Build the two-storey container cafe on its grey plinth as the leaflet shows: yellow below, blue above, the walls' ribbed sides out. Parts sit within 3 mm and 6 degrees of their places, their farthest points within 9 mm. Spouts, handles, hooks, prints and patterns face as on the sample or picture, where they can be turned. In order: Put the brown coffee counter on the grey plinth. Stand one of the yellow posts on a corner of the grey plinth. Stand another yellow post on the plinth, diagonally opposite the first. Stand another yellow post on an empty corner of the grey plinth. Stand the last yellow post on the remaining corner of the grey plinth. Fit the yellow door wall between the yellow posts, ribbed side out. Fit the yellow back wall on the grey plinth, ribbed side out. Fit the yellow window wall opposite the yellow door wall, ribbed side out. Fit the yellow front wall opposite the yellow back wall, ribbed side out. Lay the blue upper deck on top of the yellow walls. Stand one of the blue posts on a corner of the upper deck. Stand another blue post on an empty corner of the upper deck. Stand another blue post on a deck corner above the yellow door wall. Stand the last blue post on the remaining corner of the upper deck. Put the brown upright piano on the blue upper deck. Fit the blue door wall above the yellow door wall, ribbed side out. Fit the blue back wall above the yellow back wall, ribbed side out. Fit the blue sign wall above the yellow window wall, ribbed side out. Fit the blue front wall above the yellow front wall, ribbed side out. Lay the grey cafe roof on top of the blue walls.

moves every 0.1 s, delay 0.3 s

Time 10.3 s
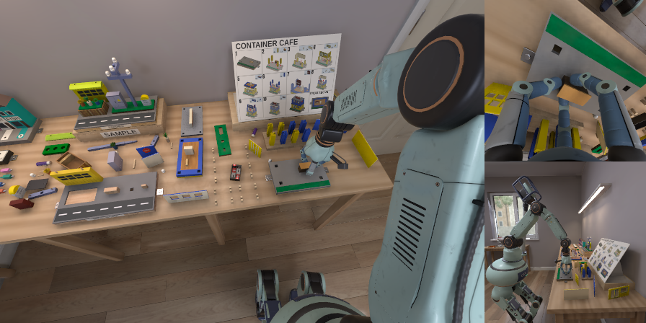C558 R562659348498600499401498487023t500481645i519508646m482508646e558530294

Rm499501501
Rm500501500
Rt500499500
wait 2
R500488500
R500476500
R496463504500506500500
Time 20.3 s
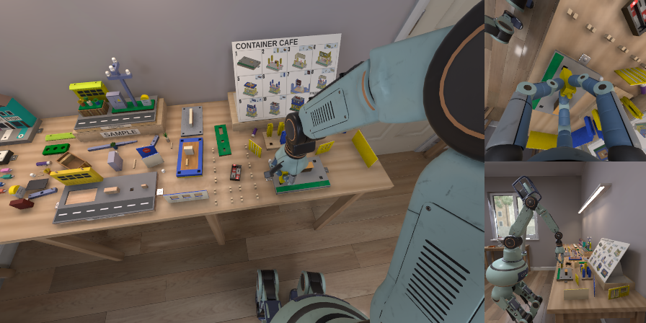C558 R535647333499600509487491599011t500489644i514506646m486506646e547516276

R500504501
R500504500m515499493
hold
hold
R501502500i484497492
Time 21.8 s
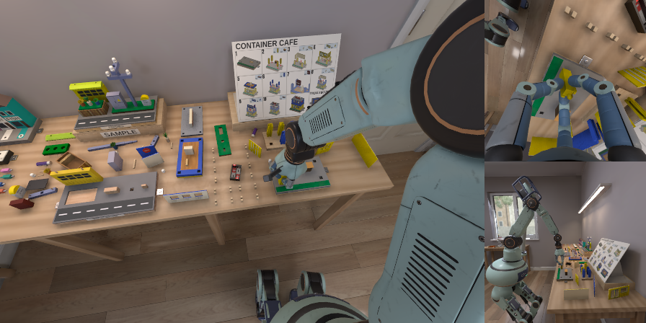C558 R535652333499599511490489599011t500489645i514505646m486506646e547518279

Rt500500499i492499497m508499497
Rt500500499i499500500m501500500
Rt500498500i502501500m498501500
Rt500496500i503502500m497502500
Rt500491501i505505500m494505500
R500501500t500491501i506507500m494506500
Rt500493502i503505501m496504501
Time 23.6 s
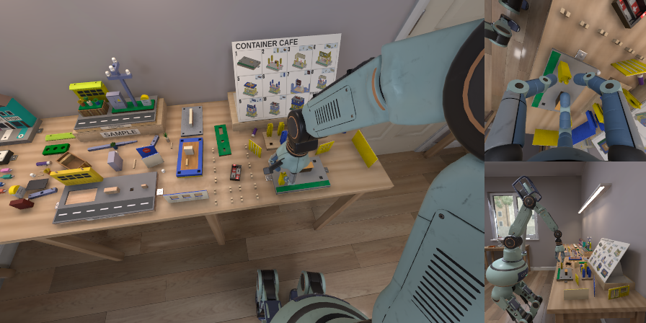C558 R535638335499599511497489599031t500477647i521512647m480511647e548512271

R494503549497537501500
R494506549498537501500
R495506548499536501500
R495506548499536501500
R495506549499537502500
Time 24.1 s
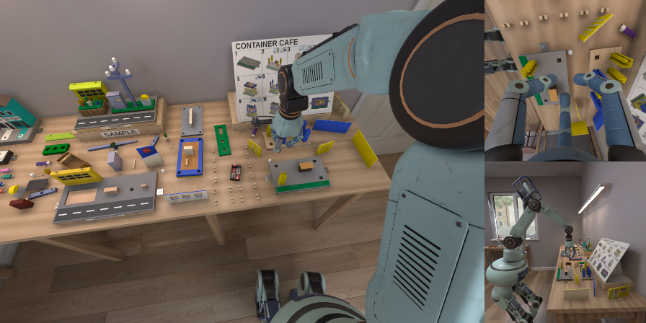C558 R532634360503600504557495582031t500477647i521512647m480511647e545523286

R495505548499536502500
R495506545500534502500
R496510533500525501500
R498513519500514501500
R499509509501506501500
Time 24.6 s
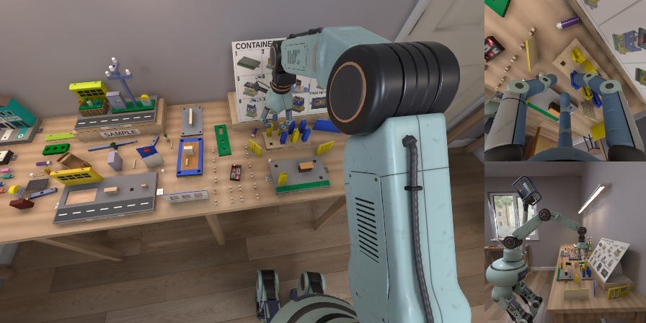C558 R529637385501600500596499527031t500477647i521512647m480511647e542544305

R500503503
hold
hold
R499506499
R499512499
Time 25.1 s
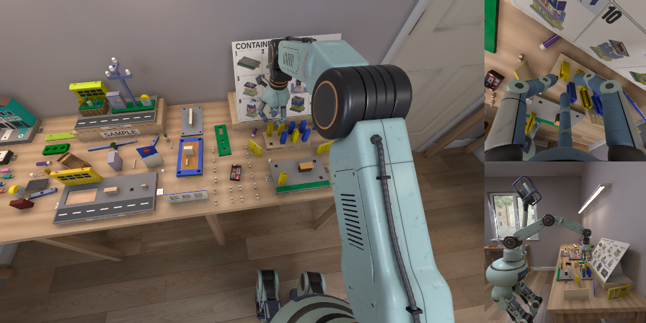C558 R529641390500600500599500515031t500477647i521512647m480511647e542551309

R499515499
R500517500
R500515500
R500513500500501500500
R500508500
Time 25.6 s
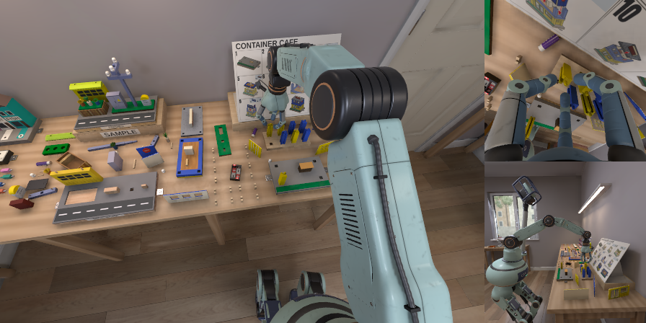C558 R528647390500600500599500515031t500477647i521512647m480511647e542553310

R500504500
hold
hold
hold
Rt500505500i495498500m505498500
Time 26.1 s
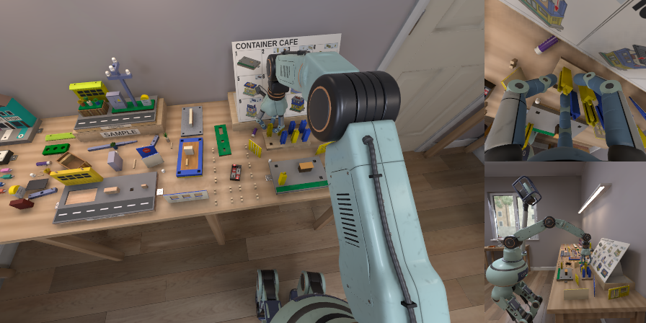C558 R528651390500600500599500514031t500477647i521512647m480511647e541555311

hold
Rt500505500i495497500m505497500
Rt500505500i495497500m505497500
Rt500505500i495497500m505497500
Rt500505500i499500500m501500500
Rt500502498i495497497m505497497
Rt500505497i490494494m510494494
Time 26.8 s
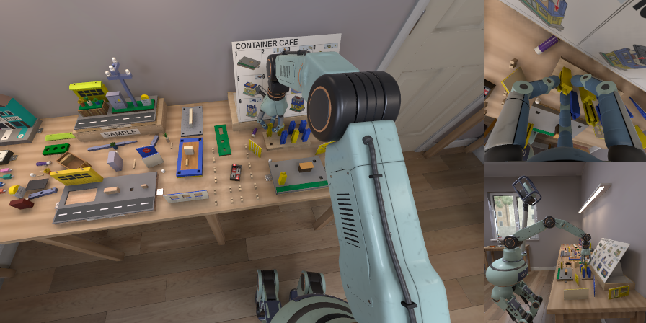C558 R528651390500600500599500514019t500483647i516509647m484509647e541555311

Rt500507496i485492492m515492492
Rt500508496i486494493
Rm514495493
hold
Rt500506497
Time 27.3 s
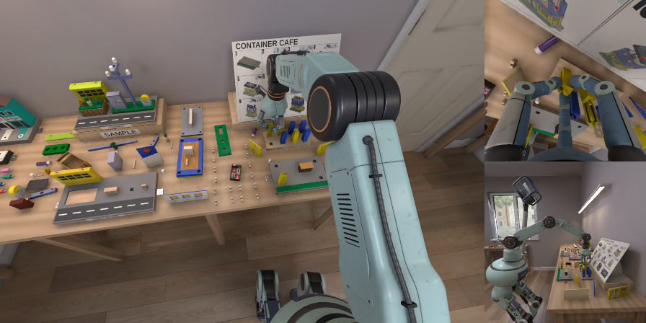C558 R528651390500600500599500514015t500486646i515507646m486507646e541555311

hold
hold
R500493500
R500483500i486496493
R500470500
R501461499
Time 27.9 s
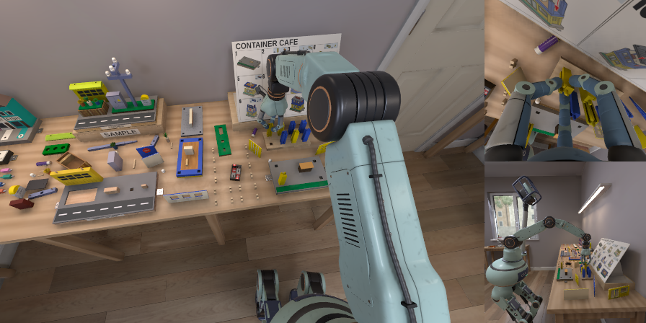C558 R528650390500600500599500514014t500487645i515507646m486507646e541554311

R506454495m515496493
R513456490
R525467480500500499500
R535485471
R540494468500500499500
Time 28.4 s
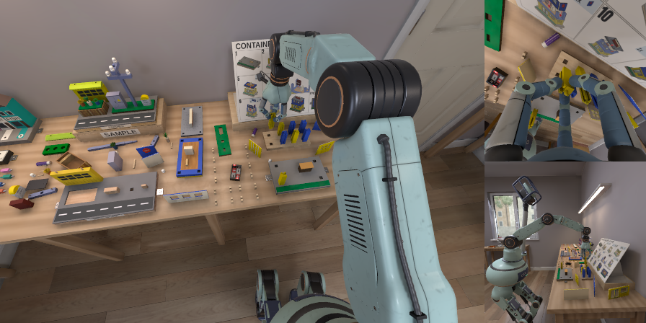C558 R531629388500600500599500514014t500487645i515507646m486507646e544543305

R542498467500500499500t500505498i485497493
R542500466500500499500
R541501466500500499500
R539506468500500498500
R537515470
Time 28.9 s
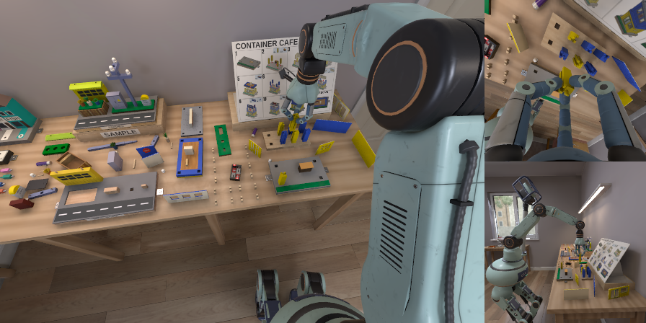C558 R553625371501600501599499514014t500487645i515507646m486507646e553527291

R527529479
R516540487
R507537495
R502527499
R500513499
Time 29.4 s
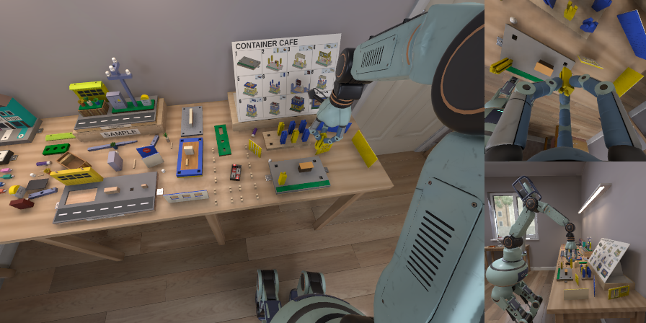C558 R569637357503600501599497514014t500487645i514508646m486507646e558523287

R499504500
hold
R500500500t500504498i485497493m515497492
R500500500
R499503500499499499500
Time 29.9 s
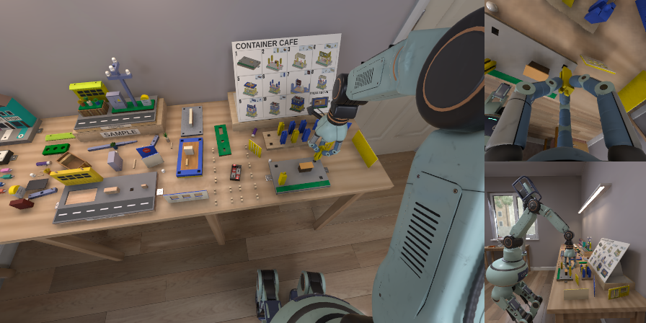C558 R570644357503600501599497514014t500487645i514508646m486507646e559526290

R498506501t500503499
R498506501i485497493m516497493
R499503500
R500503499
R500504500
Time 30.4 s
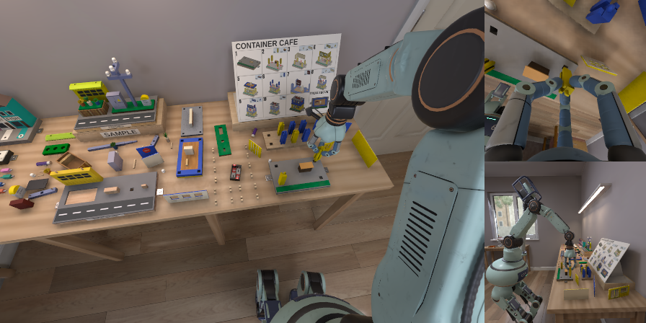C558 R569646357504600500599496515014t500487645i514508646m486508646e559527291

R500504500
R500504500
R500503500i485498493
hold
hold
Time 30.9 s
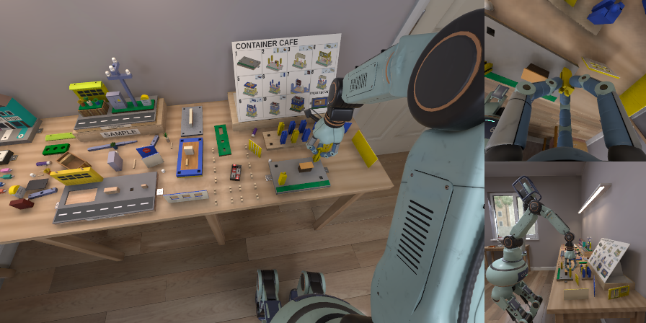C558 R569648357504600500599496515014t500487645i514508646m486508646e559528292

R500504500
R500506500500500501500t500502499
R500507500
R500507500
R500507500
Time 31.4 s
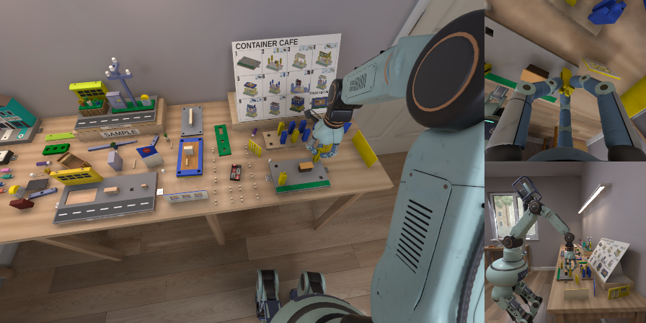C558 R569649357504600501599496515014t500487645i514508646m486508646e559529293

R500506500
hold
hold
hold
Rt500501500i492499497m508499497
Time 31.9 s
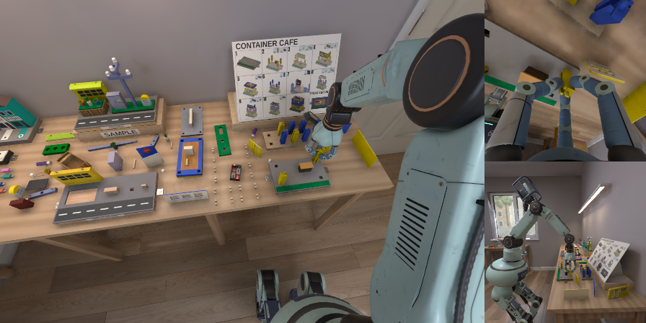C558 R569651357503600501599497515014t500487645i514508646m486508646e559530294

Rt500499500i499500500m501500500
Rt500498500i502501500m498501500
Rt500495500i503502500m497502500
Rt500492501i505504500m495504500
Rt500493501i506504500m495504500
Rt500495501i503502501m497502500
Rt500497500
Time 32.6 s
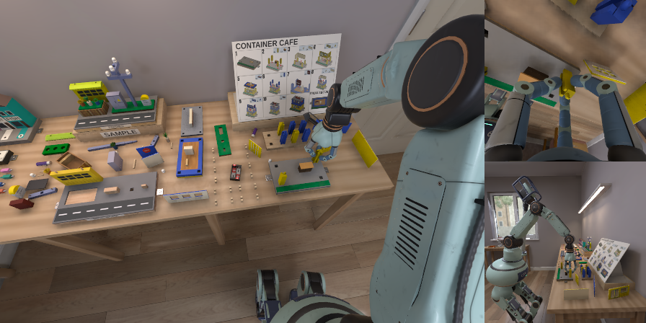C558 R569652357503600500599497515022t500483646i517510646m482510646e559530294

Rt500498500
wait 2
R500491500
R500480501
R497469503
R493463508
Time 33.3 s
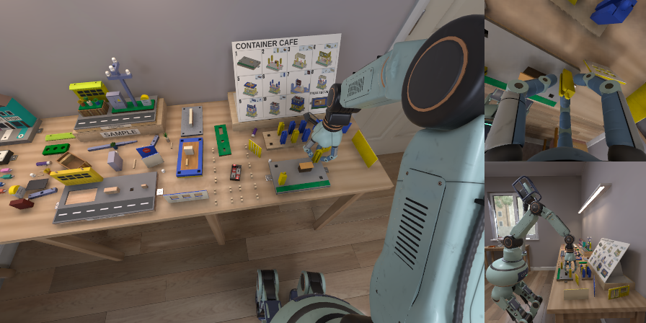C558 R569650357503600500599497515031t500477646i520512647m479512646e559529293

R484472519
R476485530500500501500
R471496536
R470503537500500501500
R469505537500500501500
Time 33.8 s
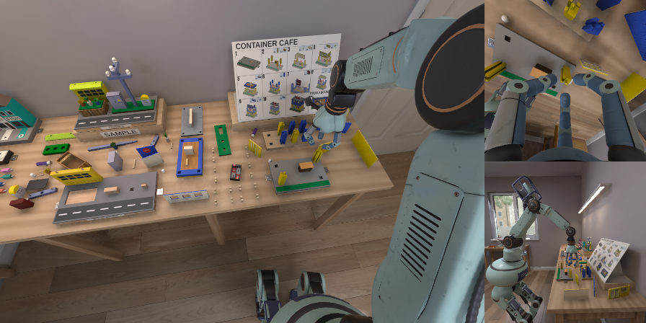C558 R564636363503600501599497515031t500477646i520512647m479512646e556527291

R469505537500500501500
R470505536500500501500
R472506533
R481509523501500501500
R490512512
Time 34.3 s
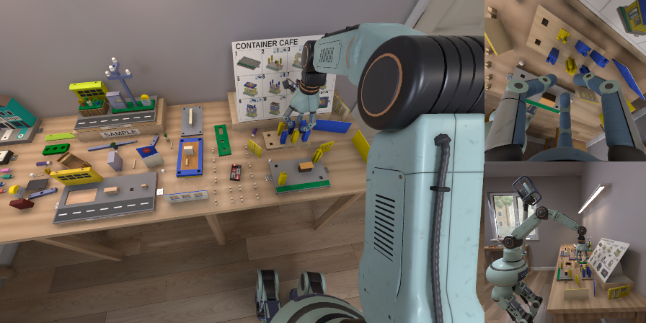C558 R547637383501600500599499515031t500477646i520512647m479512646e549543305

R496508505
hold
hold
hold
R500506499
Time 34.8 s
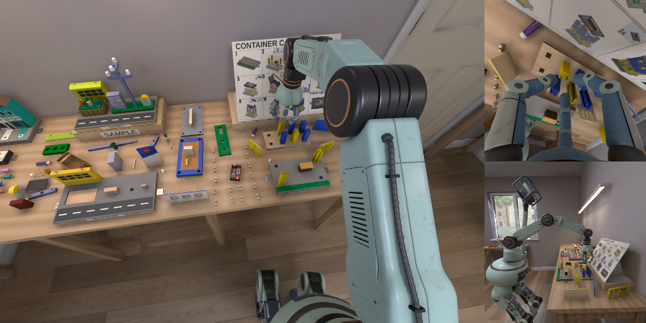C558 R540641392500600500599500515031t500477646i520512647m479512646e547551310

R500511499
R499515499
R500517500
R500515500
R500512500
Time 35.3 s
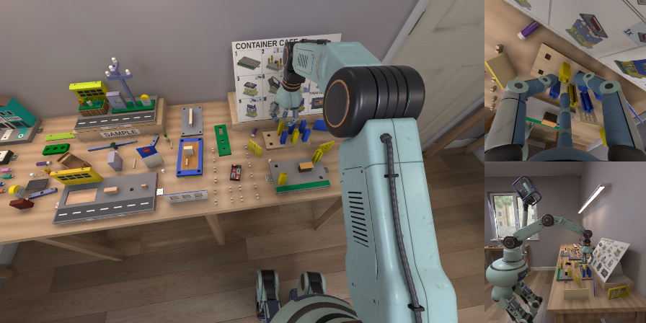C558 R540646392500600500599500515031t500477646i520512647m479512646e547552310

R500508500
R500505500
hold
hold
hold
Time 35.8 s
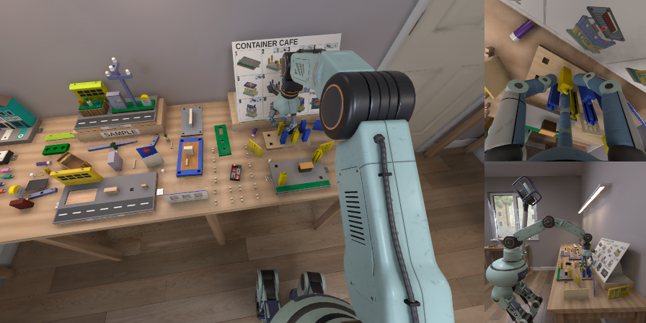C558 R540651392500600500599500515031t500477646i520512647m479512646e547555312

Rt500504500i495497500m504498500
hold
Rt500504500m504498500
Rt500504500i495497499m504498500
Rt500504500i495497499m504498500
Rt500504500i499500500m502499500
Rm500500499
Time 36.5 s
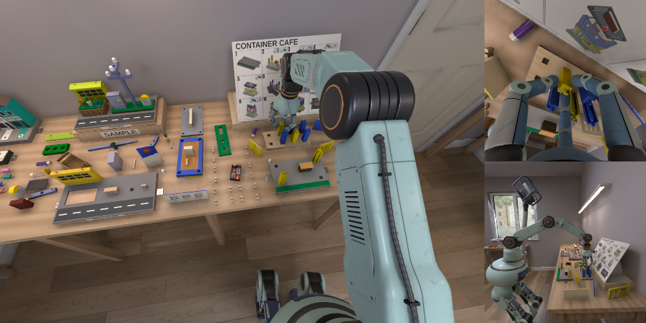C558 R540651392500600500599500515022t500481646i516509647m483510647e547555312

Rt500502498i494497497m506497497
Rt500505497i489494494m511494495
Rt500508496i485492492m514492493
Rm513494494
Rt500507497
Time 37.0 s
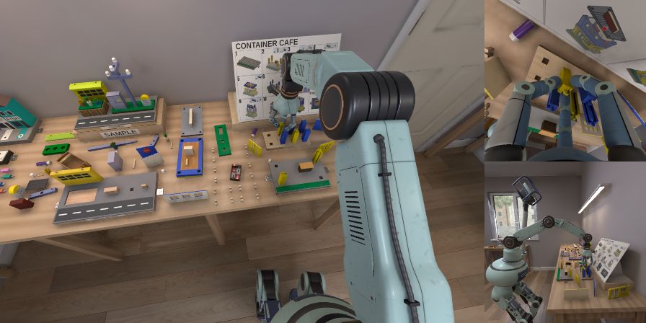C558 R540651392500600500599500515018t500484646i515508647m484509646e547555312

Ri487495494m513496494
hold
Rm514496494
R500495500
R500488500
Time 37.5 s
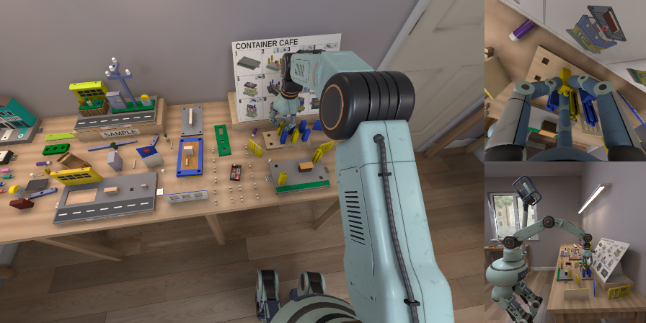C558 R540651392500600500599500515014t500486645i514506646m485507646e547555312

R500476500
R500463500i486496493
R499456494
R496456482499501500500
R494463469
